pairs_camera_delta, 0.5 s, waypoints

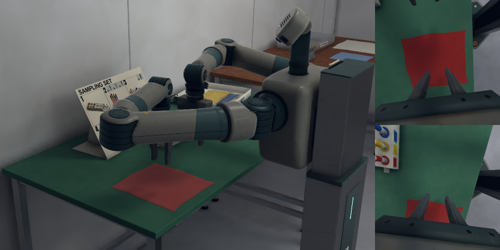R 26 57 2014, -1 93 36, 82 21 -53, 49. L -92 117 1856, 0 93 37, 81 21 -54, 49. Base. Camera 899, 1 -93 -36

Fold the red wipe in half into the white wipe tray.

R: position x=+0 y=+0 z=+0 rotation rx=+0.0 ry=+0.2 rz=+0.0 | L: position x=+0 y=+0 z=+0 | base forward=-11 left=+78 turn_left=+0.1
